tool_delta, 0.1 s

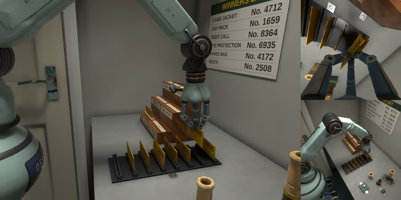R 153 247 619, 8 100 2, 96 -8 28, 3, tips 0 -11 147, 8 5 147, -7 4 148. Base. Camera 364, 0 25 97, 100 -2 0

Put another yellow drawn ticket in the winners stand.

R509502459500500500497t500511496i491494495m506496495 B500500500
